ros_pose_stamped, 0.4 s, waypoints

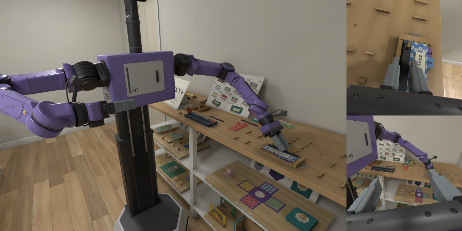R 371 -202 327, -18 98 -7, 95 19 23, 94. L 588 436 41, 71 0 -71, 0 -100 0, 22. Base. Camera 954 -390 505, -79 51 -35, 56 83 -5
right_pose: {position: {x: 0.3713, y: -0.2021, z: 0.3271}, orientation: {x: -0.400, y: -0.612, z: -0.494, w: 0.470}}
right_gripper: {position: 0.0940}
left_pose: {position: {x: 0.5884, y: 0.4360, z: 0.0411}, orientation: {x: 0.924, y: -0.002, z: 0.382, w: 0.001}}
left_gripper: {position: 0.0217}
base: {forward: 0.0000, left: 0.0000, turn_left: 0.000}

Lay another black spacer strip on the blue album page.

right_pose: {position: {x: 0.3720, y: -0.2021, z: 0.3270}, orientation: {x: -0.400, y: -0.612, z: -0.494, w: 0.470}}
left_pose: {position: {x: 0.5886, y: 0.4352, z: 0.0554}, orientation: {x: 0.924, y: -0.002, z: 0.382, w: 0.002}}
left_gripper: {position: 0.0209}
base: {forward: 0.0002, left: 0.0000, turn_left: 0.001}
